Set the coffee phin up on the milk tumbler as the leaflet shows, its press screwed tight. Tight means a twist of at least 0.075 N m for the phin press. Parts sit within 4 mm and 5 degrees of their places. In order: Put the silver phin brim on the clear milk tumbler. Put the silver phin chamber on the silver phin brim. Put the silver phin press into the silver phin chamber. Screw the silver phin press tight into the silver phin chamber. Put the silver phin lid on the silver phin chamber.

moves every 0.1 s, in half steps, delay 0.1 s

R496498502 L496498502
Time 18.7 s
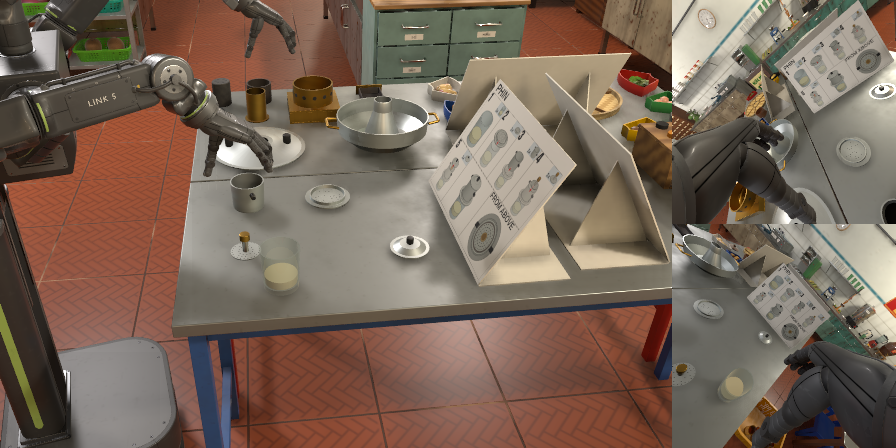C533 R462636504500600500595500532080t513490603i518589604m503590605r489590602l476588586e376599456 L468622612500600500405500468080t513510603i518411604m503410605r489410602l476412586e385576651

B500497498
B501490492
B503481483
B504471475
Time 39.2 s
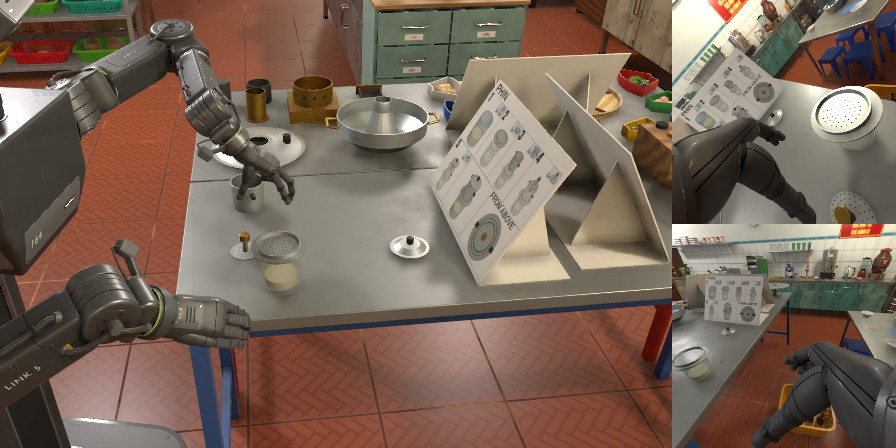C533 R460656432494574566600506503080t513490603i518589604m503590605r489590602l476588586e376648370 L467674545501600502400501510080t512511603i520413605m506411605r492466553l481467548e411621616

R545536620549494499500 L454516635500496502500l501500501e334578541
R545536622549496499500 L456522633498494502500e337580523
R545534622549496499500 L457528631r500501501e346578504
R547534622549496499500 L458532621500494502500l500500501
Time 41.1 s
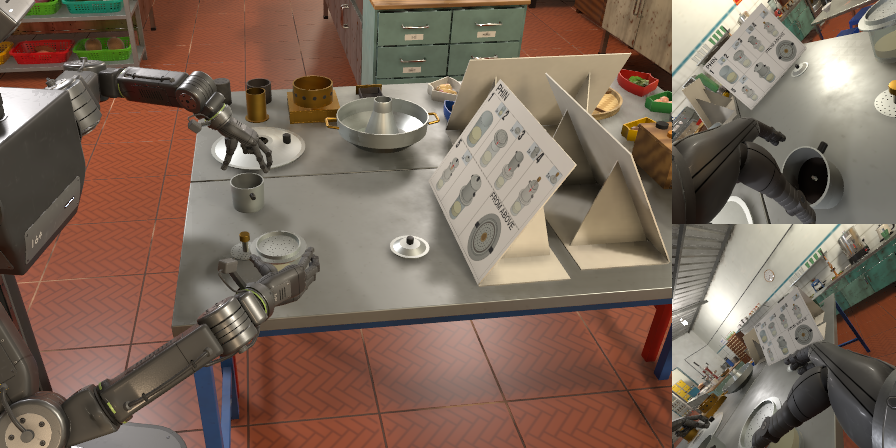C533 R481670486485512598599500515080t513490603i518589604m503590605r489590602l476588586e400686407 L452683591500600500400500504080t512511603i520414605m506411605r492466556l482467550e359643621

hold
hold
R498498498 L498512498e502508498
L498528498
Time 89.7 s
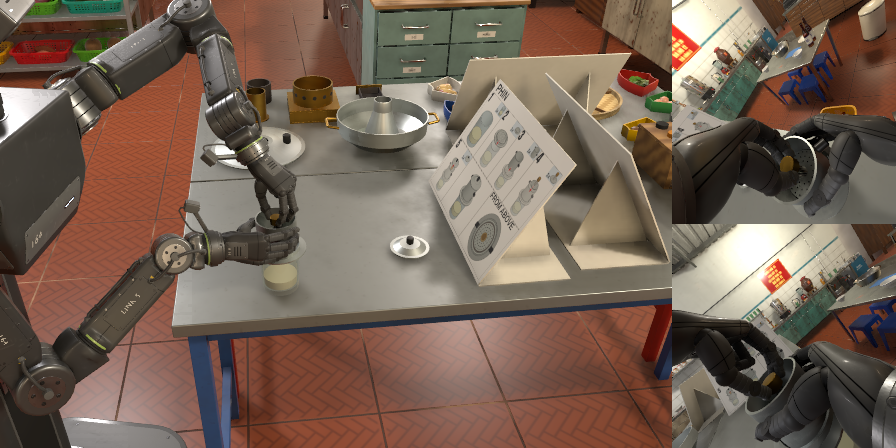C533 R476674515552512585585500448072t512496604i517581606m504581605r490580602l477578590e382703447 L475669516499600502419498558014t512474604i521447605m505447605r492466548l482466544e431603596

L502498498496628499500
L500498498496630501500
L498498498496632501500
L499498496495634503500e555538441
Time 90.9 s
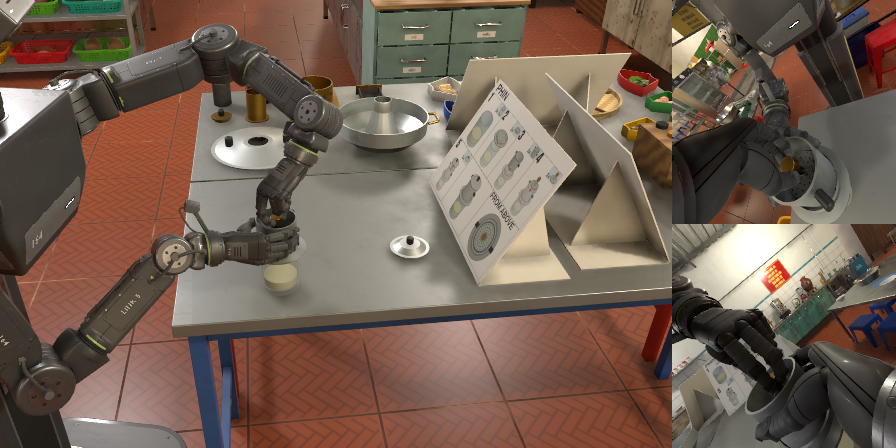C533 R476674515552512585585500448072t513496604i518581605m504581605r489580602l477578590e381703447 L476669515500600500576500565014t513474604i521448605m505447605r492466548l482466544e444613580

hold
Rt499528500i499487501m499493500r500495501 L498498498500498500500t501490498i499505499m500504499
Rt500529500i499486501 L496498499500494500500t500498500i500501500m500501500
Rm499492500 L496498499500476500500t500501500i500499500m500499500
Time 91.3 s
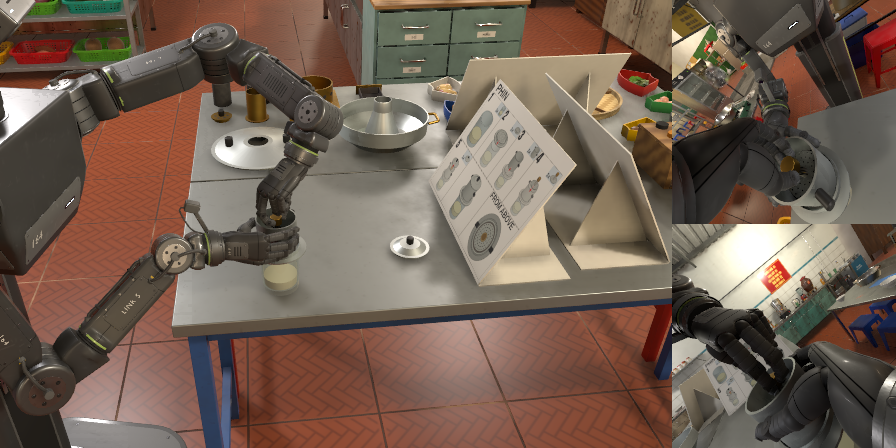C533 R476674515552512585585500448072t513496604i517581605m503581605r489580602l477578590e381703447 L476669516500600500576500565015t513475605i521447605m506447605r492466548l482466544e445612580

Rt500529500r500496500 L498498500502434500500t500501500i500498500m500498500e473488545
L498500500502394500500t500502500i500498500m500498500
L498498500500368500500i500497500m500497500
L498498500498360498500t501504500i500496500m500496500
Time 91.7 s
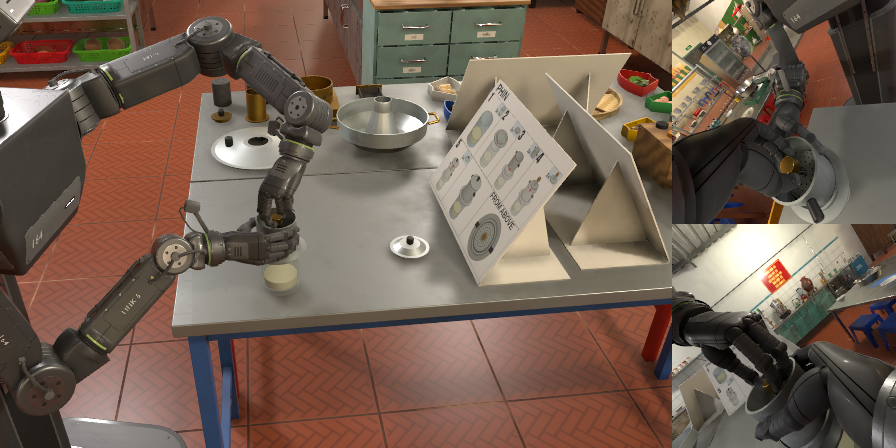C533 R476674515552512585585500448072t513496604i517581605m503581605r489580602l477578590e381703447 L476669516500600502545498589020t512477605i521445605m506444605r492466548l482466544e441611585

L498496498498358498500e441462558
L497496495496362497500m500499500r500500501l500500501
L497496495496374497500i499499500l500501502
L495496495496384497500r500499504e476428484
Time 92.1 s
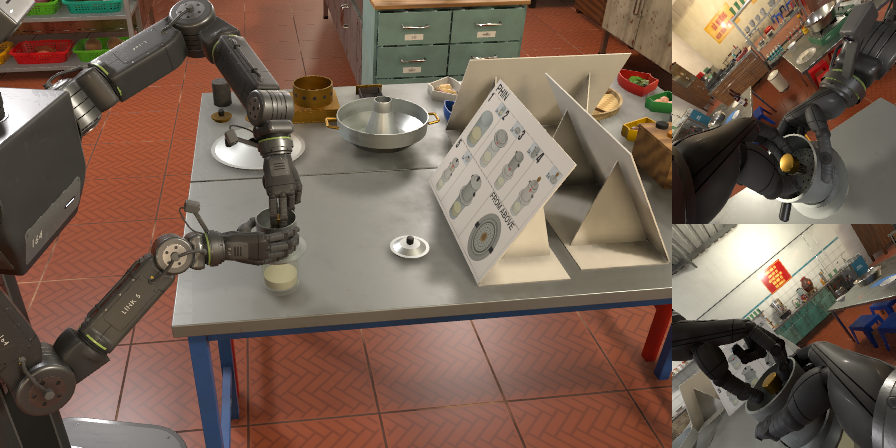C533 R476674515552512585585500448072t513497604i517581605m503581605r489580602l477578590e382703447 L476669516499600503467497594026t513481605i521442605m506442605r492466549l482466544e431604595

L492496497498386498500m500499500r500500503l501501502e496474489
L497496495499376496500r500500503l501501502e521526493
L503494496499364494500l500500501e542536474
Rt498529500m500492500r500495501 L505494497497356492500t499500500r500500502l500500501e554510437
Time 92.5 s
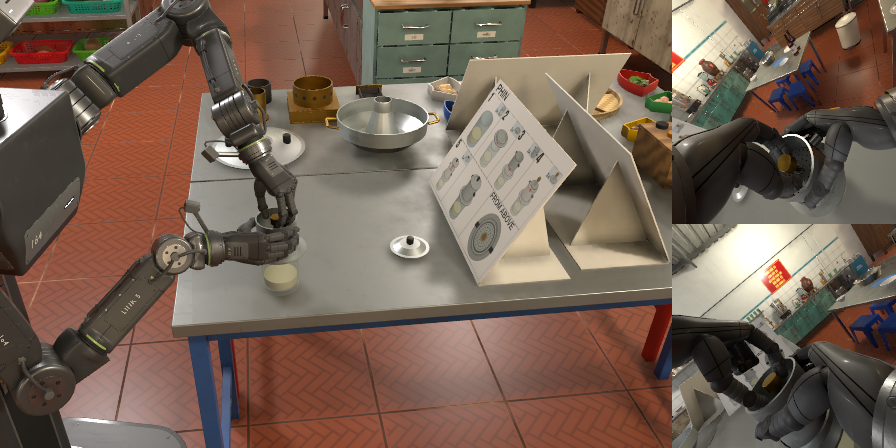C533 R476674515552512585585500448072t513497604i517581605m503581605r489580602l477578590e382703447 L475669516497600502415496553027t513481605i520441605m506441605r492466552l482468547e430598594

L503494496499354494500l500500501e550460392
L499496494501354494500r500500502e536416350
L499498496503354496500l500500501e514394320
L500496498505354497500l500500501e494396305
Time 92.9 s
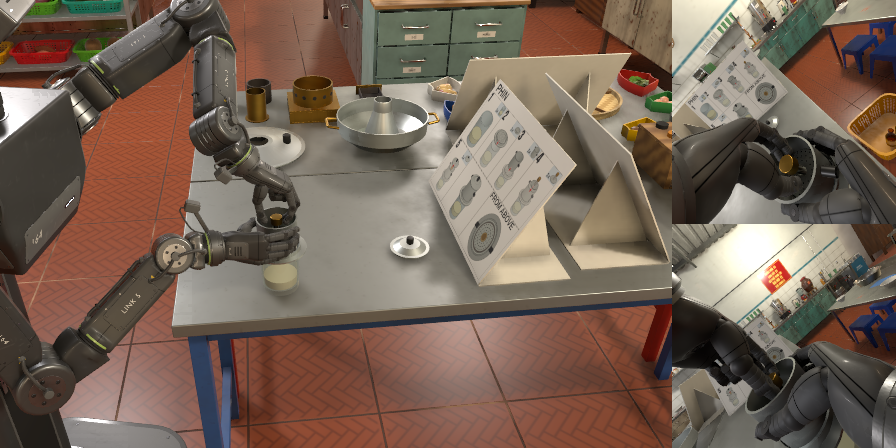C533 R476674515552512585585500448072t513497604i517581605m503581605r489580602l477578590e381703447 L475669515498600499404498473027t512481605i520441605m506441605r492466554l482468548e437594580

L500494502505354497500r500500501l500500501e490428321
L500492502505354497500l500500501e494466348
L498494500505378497500e500492391
L498496498502424498500m499498501l500499501
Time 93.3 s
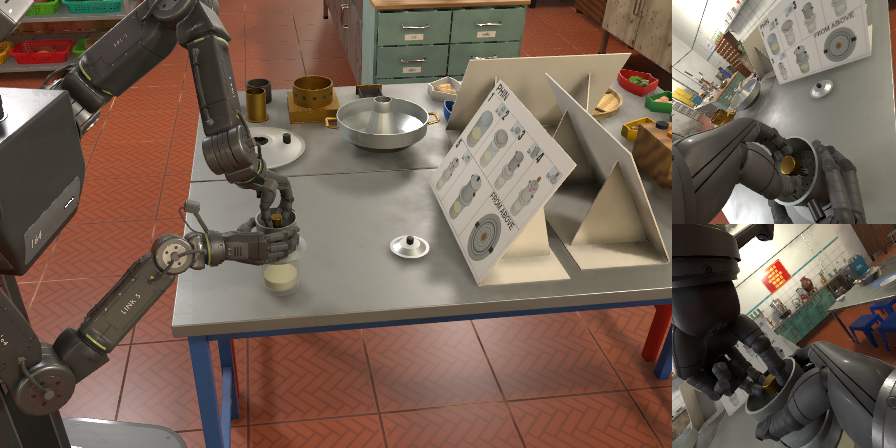C533 R476674515552512585585500448072t513497604i517581605m503581605r489580602l477578590e382703448 L476669516500600500455499411026t512481605i520441605m506442605r492466555l482468549e437581552

hold
hold
hold
hold
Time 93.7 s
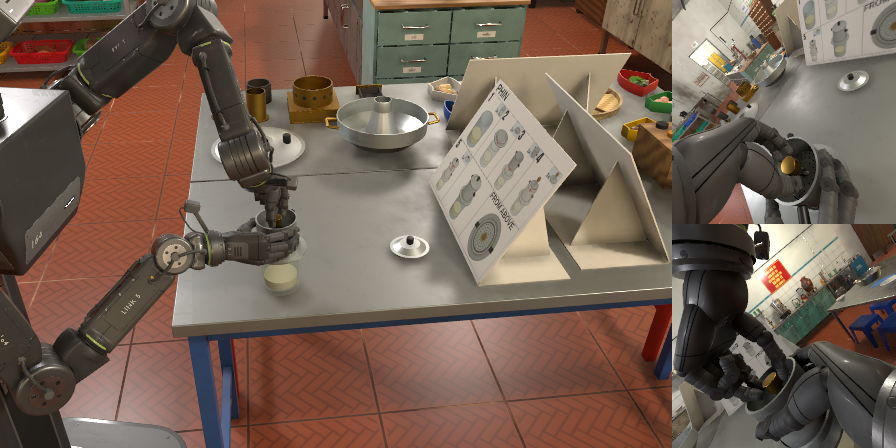C533 R476674515552512585585500448071t513497604i517581605m503581605r489581602l477578590e382703447 L476669515500600500477500403027t512481605i520441605m505441606r492466555l482467550e437581544

Lt500496500i500503500m501503500
Lt500493500i500506500m501506500
hold
Lt500494500i500506500m500506500
Lt500499500i500502500m500506500
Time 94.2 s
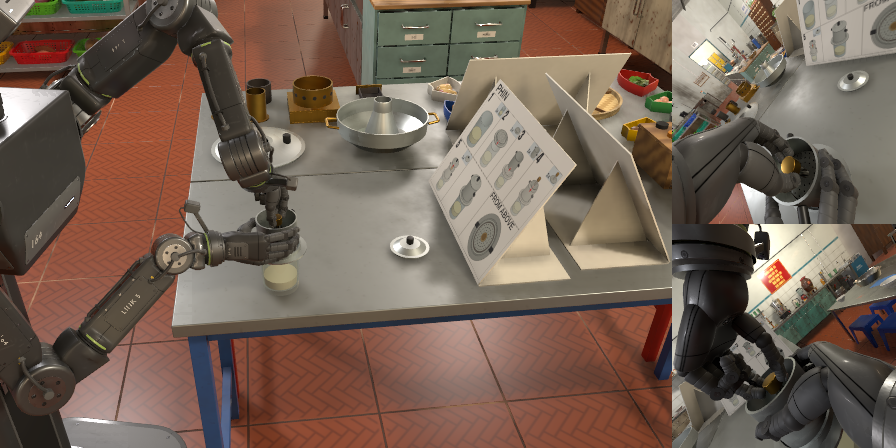C533 R476674515552512585585500448072t513497604i517581605m503581605r489581602l477578590e382703447 L476669515500600500476500403018t512476605i520446606m506445606r492466555l482467550e437581544

Lt501494498i499503499m499503499
Lt502483494i498508497m499506496r500500499l501500499
Lt503474490i498512496m499510495r500500497l501500498
L498500500500506500500i498512496m500510495
L498498502500538500500l500500498
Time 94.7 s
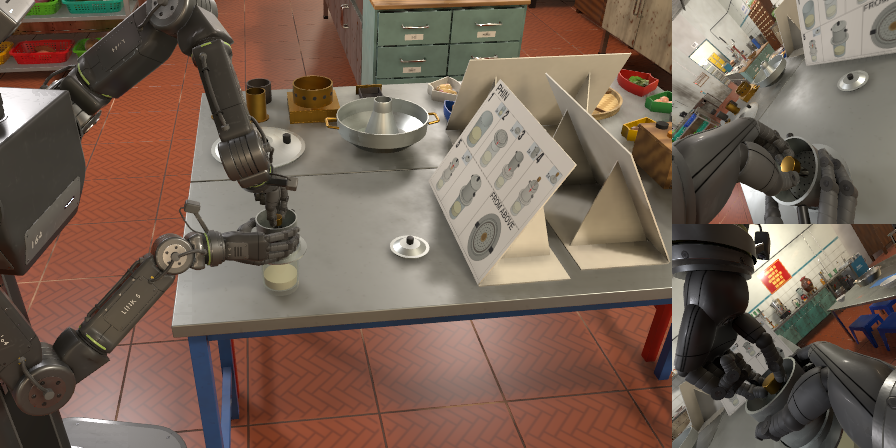C533 R476674515552512585585500448072t513497604i517581605m503581605r489581602l477578590e382703447 L476669515500600500476500403014t512474604i520447605m505448605r492466553l482467549e437581544

L498498502500576500500i498512495m500510495r500500498l500500498e481478532
L498498502500606500500t503475490i498513495r500500498
L498498500500620500500t503473488m499511495r500500498l501500498e483484578
L498498500500626500500r500500498e495514617
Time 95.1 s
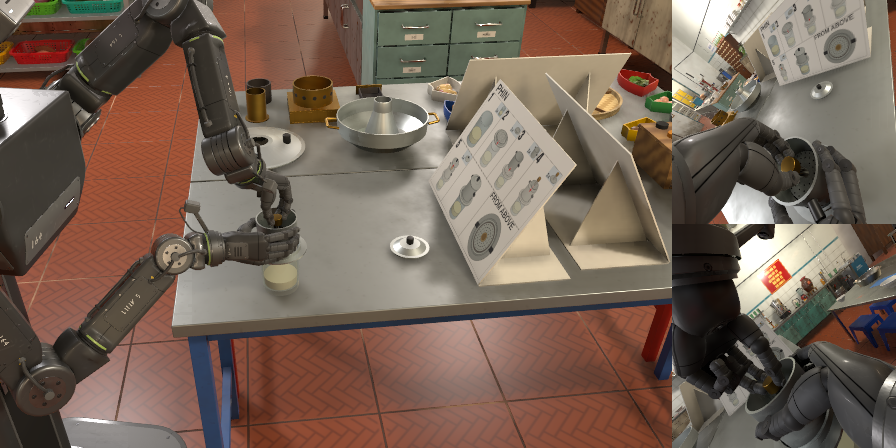C533 R476674515552512585585500448071t513497604i517581605m503581605r489581602l477578590e382703447 L476669516500600500438500421014t512475605i520448605m506448605r492466551l482467546e435578548

L496500499500626500500r500500498l500500498e510554655
L496500499500626500500i498513495r500500498e512594680
L498498500498626500500e504624682
L500498500498624500500t498475490i498516495r499499498l500499499e486626664
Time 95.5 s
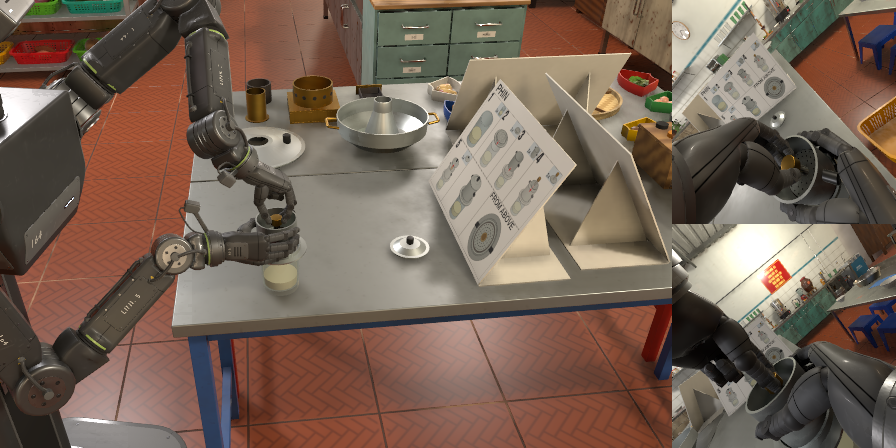C533 R476674515552512584585500447071t513497604i517582605m503581605r489581602l477579590e382703447 L475669515499600501402499482013t516473604i520446605m504448605r492466549l482467544e435584570

Rt497528500i500485502r501496500l499499501 L500498500498618498500
L500498500498586498500
Lt492477490i496517494r500499499l500499499
hold
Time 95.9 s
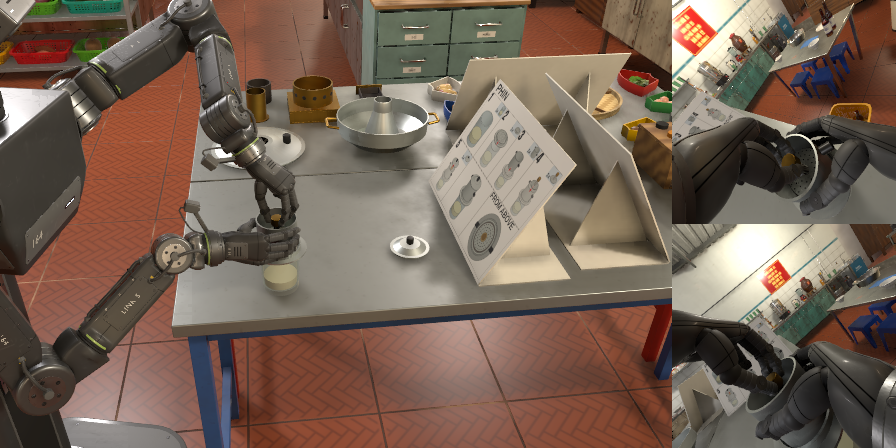C533 R476674515552512584585500447072t513497605i517582605m503582605r489581602l476579590e381704447 L476669516500600501408499540010t522471604i522445606m503450605r491465547l482466544e432601592

L499496496498506500500t487478490i496518493r500499499
hold
Lt485478490r500499500
Ri500483501r500494501l501498501
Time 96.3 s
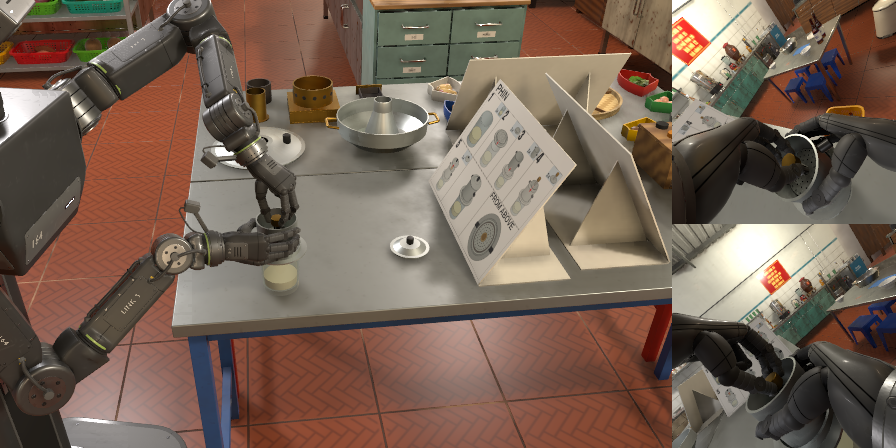C533 R476674515553512584585500447072t513497605i517582605m503582605r490581602l477579590e381704447 L476669516500600501410500544010t522471604i522445606m503451605r491464547l482465543e431602594

hold
Rt498514501i500492501m500495500r500497500l500499500 Lt493488496i498509497m501504498
Rt500501500i500501500m500501500r500501500l499500500 Lt500499500i500500501m500499500
Rt500499500i500501500l499501500 Lt500501500i500499500
Rt500499500i500502500m500502500r500502500l500501500 Lt499501500i500499500m500498500
Rt500498500i500502500m500502500r500502500l500502499 Lt499502500i500498500m500498500
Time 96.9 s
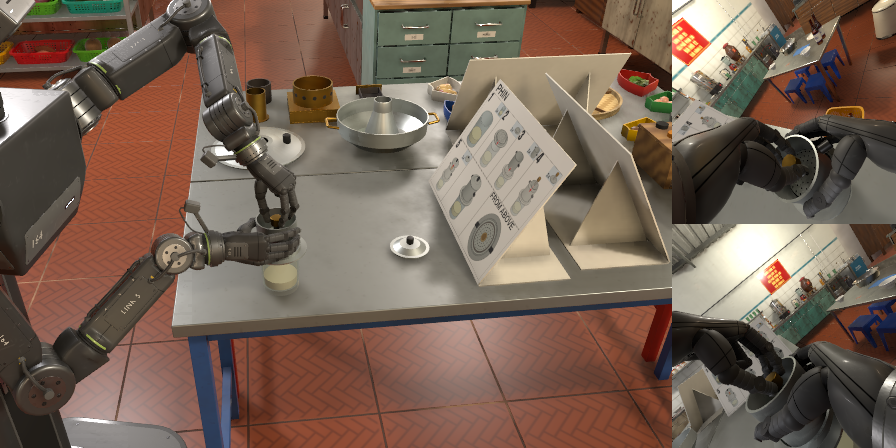C533 R476674515552512584585500447075t513495604i518584605m503583605r489583602l476579590e381704448 L476669516500600500410500545014t523473604i522444606m503449605r492464547l482465543e431602594

Rt500498500i500502500m500503500r500503500l500503499 Lt499502500i500497500m500497500
Rt500495499i500504499m500506500r500506500l499509495 Lt496509500i499493499m500491500r500500501l500501503
Rl499510495 Lt493509500i499495499m501490500r500502505
Rr500504500 Lt493506500i499497499m502493500r500501503l500502505
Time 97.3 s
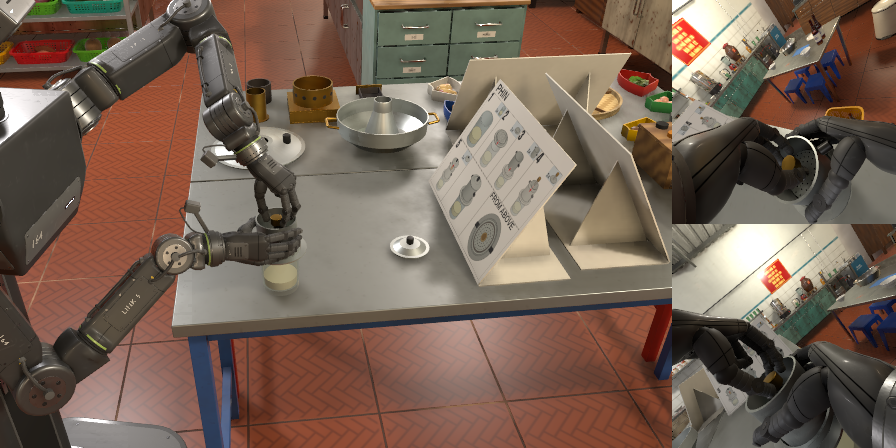C533 R476674515552512585585500448080t513491604i518588604m503588605r489587602l476585587e382703447 L476669516500600500411500545024t520478605i521440606m503443605r492464548l482466544e431602594

Rl500502499 Lt495502500i499500500m502498500r500502505
Rl500499501 Lt497500500r500500503l500500502
Lt498500500l501500501
Lr500500502l501500501
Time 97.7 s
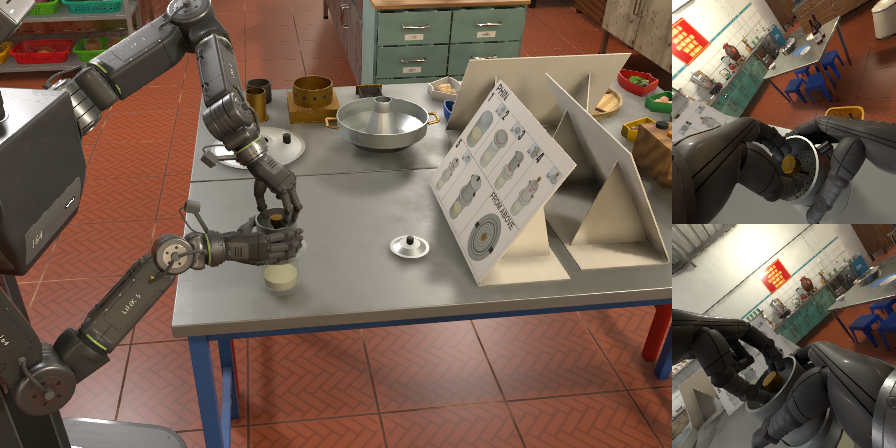C533 R476674515552512585585500448080t513489603i518589604m503590605r489590602l476588585e382703447 L476669516500600500410500545031t513482604i520439605m505439605r492466553l482467548e431602594

hold
Ll500500502
Lr500500501
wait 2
R493498491 L496490497
R485496480 L496472497
R475492460 L511454506500496500500
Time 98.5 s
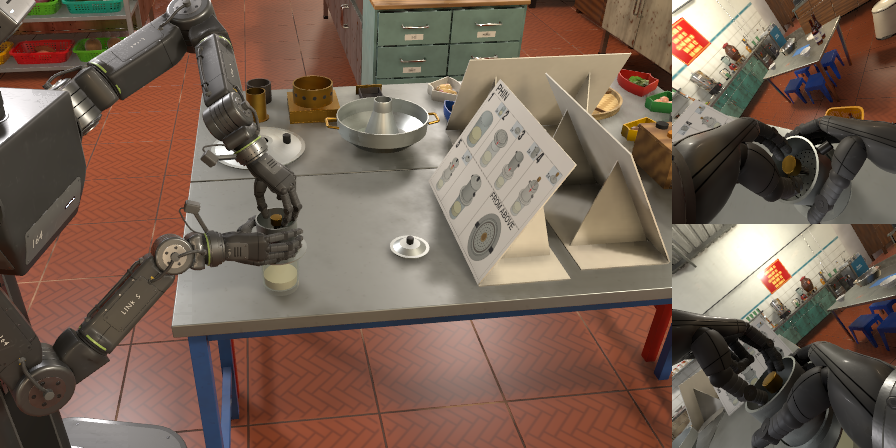C533 R475674515552512585585500448080t513489603i518589604m503590605r489590602l476588586e381704447 L476668516500600500410500545031t513482604i520439606m505439605r492466555l482467550e431602594

R464490442 L540444518500492500500
R454488427 L570458530500486500500
R446486415e458500417 L595488540500482500500e509502491
R444484411e454496410 L608520546500480500500e522518485
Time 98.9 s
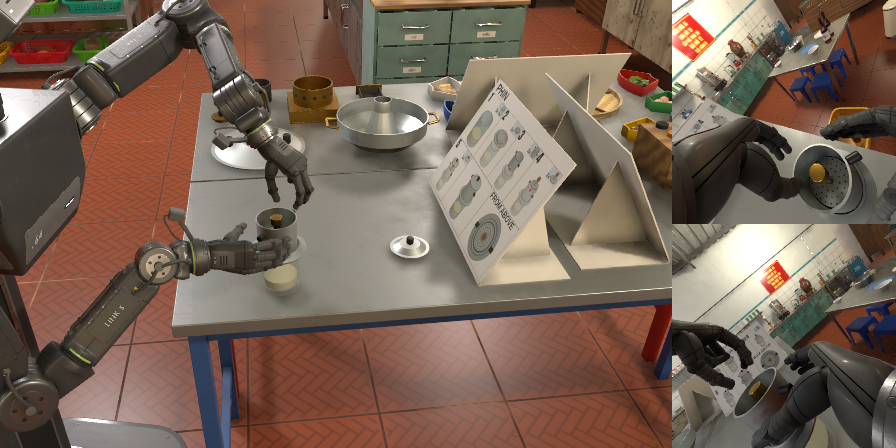C533 R470672505552512584585500447080t513489603i518589604m503590605r489590602l476588586e377704440 L483660519500600500408500540031t513482604i520439606m505439605r492466555l482467550e429600595

R446484413e454490411 L614544551500480498500e533542485
R452486424e457488423 L616556553502480498500e537552481
R460488442e465488438 L614562553502478498500e540552476
R472492459 L614564553500478498500e541546466
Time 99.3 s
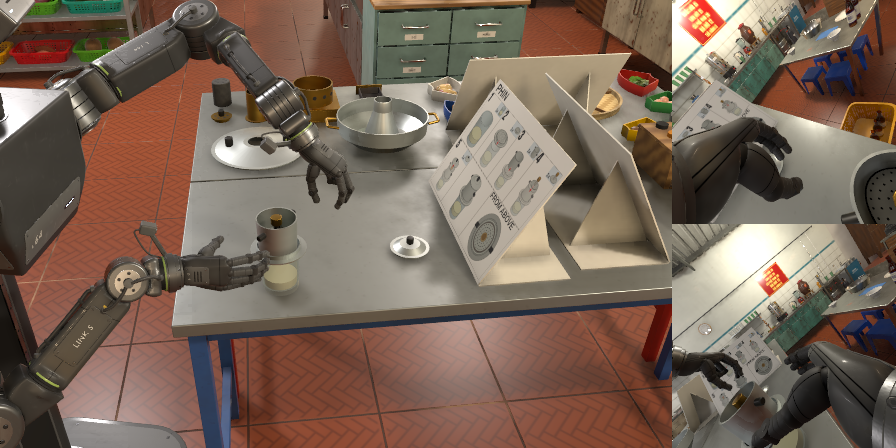C533 R461670491552513584585500447080t513489603i518589604m503590605r489590602l476588586e370703426 L502667527499600500404499529031t513482604i520439606m505439605r492466555l482467550e434604593

L612566551500478498500e543546458
L614566553501480496500e543550452
R496498497 L612566553501480496500e545554444
L610562552501480496500
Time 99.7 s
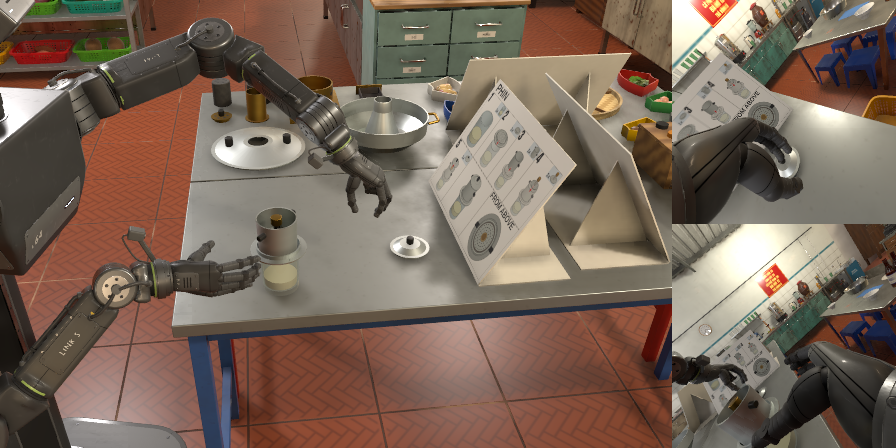C533 R459670488552512585585500448080t513489603i518589604m503590605r489590602l476588586e366702420 L521678536499600500402499518031t513482604i520439606m505439605r492466555l482467550e441612586

L604558548501480496500
L589550541501482496500
L570540532503486496500
L545528521502490498500
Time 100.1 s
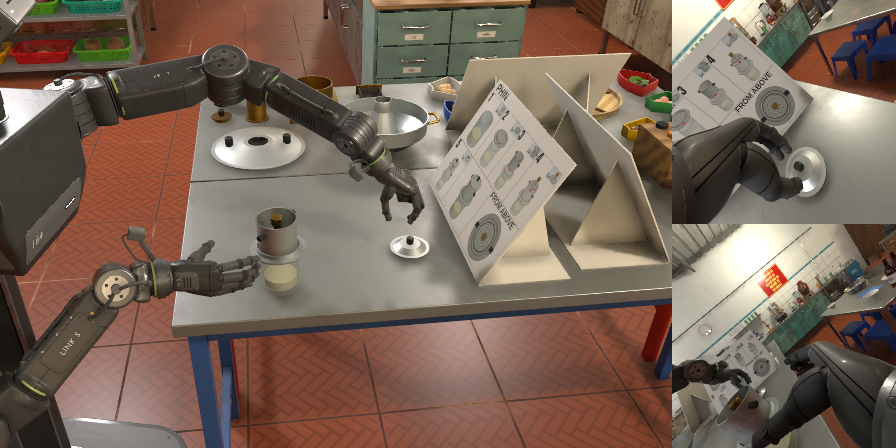C533 R459669488552512584585500448080t513489603i518589604m503590605r489590602l476588586e366702420 L538687544499600499400499507031t513482604i520439606m505439605r492466555l482467550e448622576

hold
L508506503
hold
L498500500500500498500
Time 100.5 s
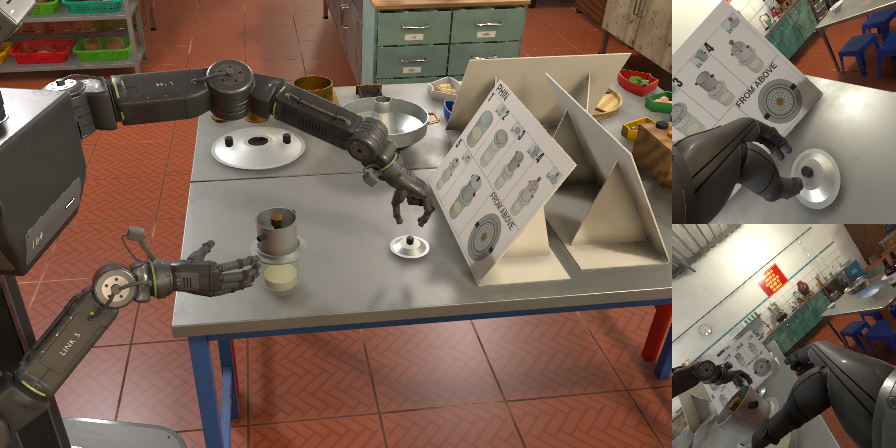C533 R459669488552512585585500448080t513489603i518589604m503590605r489590602l476588586e366702420 L543690546499600500400499504031t513482604i520439606m505439605r492466555l482467550e450628570

hold
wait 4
L496496497
hold
hold
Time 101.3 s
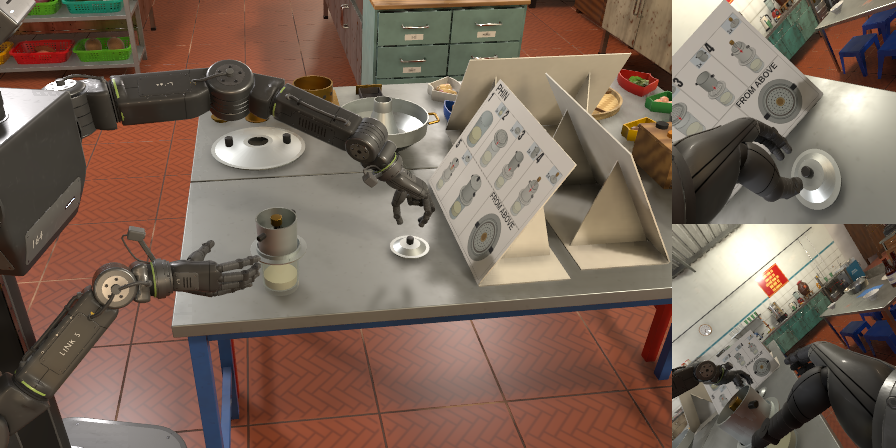C533 R459669488552512585585500448080t513489603i518589604m503590605r489590602l476588586e366702420 L543690546500600500400500504031t513482604i520439606m505439605r492466555l482467550e450628570

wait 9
L496510499
L498526498
L498540498
L498548498
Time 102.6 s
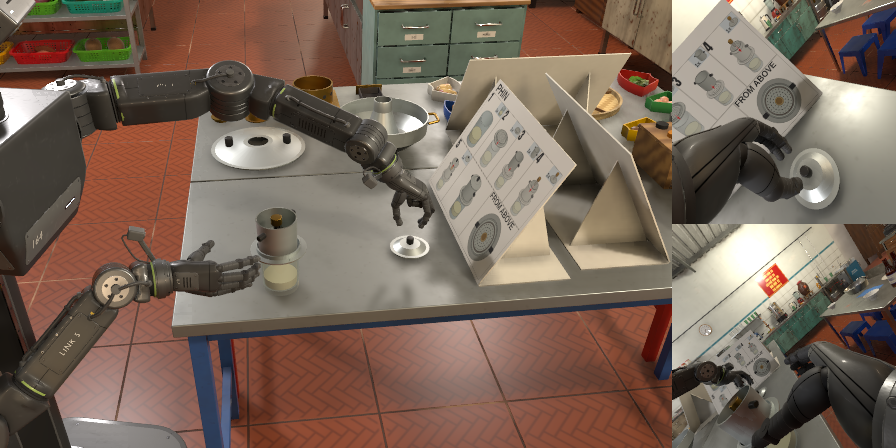C533 R459669488552512585585500448080t513489603i518589604m503590605r489590602l476588586e366702420 L543692546500600500400500504031t513482604i520439606m505439605r492466555l482467550e450629570

L496546497
L496540499
L496524499
hold
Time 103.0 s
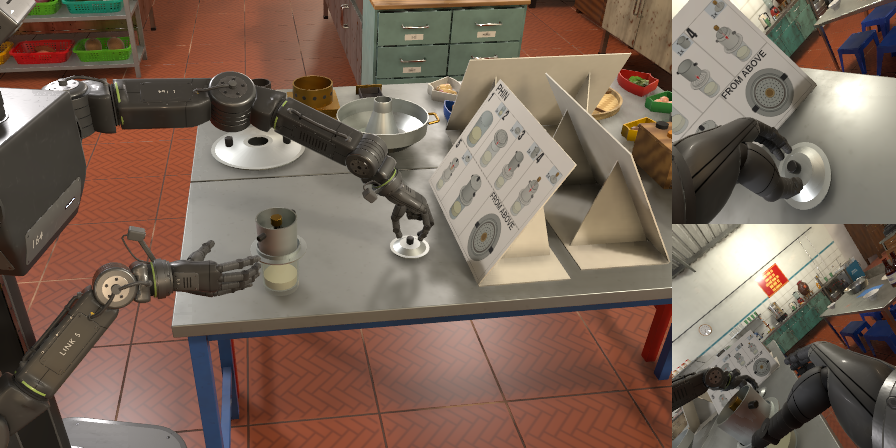C533 R459669488552512585585500448080t513489603i518589604m503590605r489590602l476588586e366702420 L543699545500600500400500504031t513482604i520439606m505439605r492466555l482467550e451634568

hold
hold
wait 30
Lt500495500i500506500m500504500
hold
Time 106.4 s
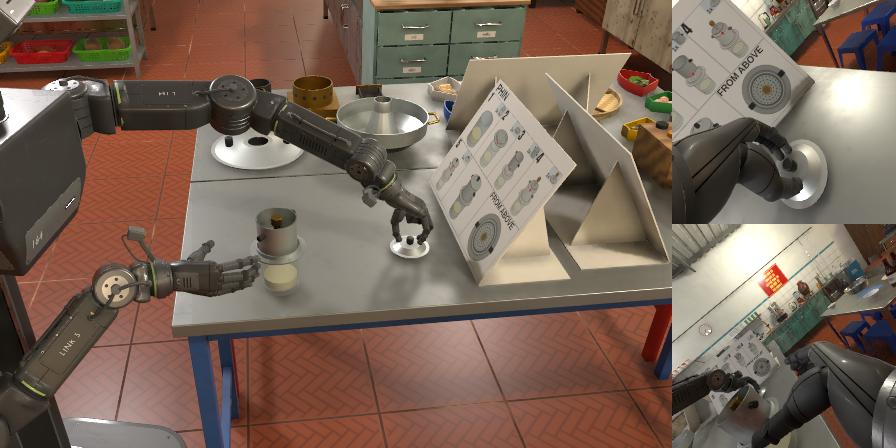C533 R459669488552512585585500448080t513489603i518589604m503590605r489590602l476588586e366702420 L543701546500600500400500504031t513482604i520439606m505439605r492466555l482467550e451635567

Lt500495500i500506500m500504500
Lt500496500i500506500m500504500
Lt500496500i500506500m500504500
Lt500496500i500506500m500504500
